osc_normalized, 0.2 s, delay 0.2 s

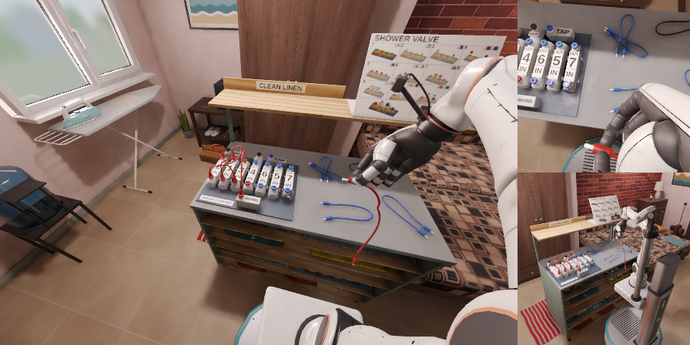R 397 -1 1187, -48 51 -71, 76 -16 -63, 0, tips 26 52 154, 26 79 156, 9 64 89, -14 61 80, -31 59 72. Base. Head 14 43. Camera 21 175 1541, 71 17 -69, 23 -97 0

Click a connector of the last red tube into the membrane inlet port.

[-0.112, 0.105, -0.010, 0.060, 0.224, -0.258, 1.00, 0.000, 0.000, 0.000, 0.000, 0.000, 0.000, 0.000, 0.000, 0.000, 0.000, 0.000, 0.000, 0.000, 0.000, 0.000, 0.000, 0.000, 0.000, 0.000, 0.000]
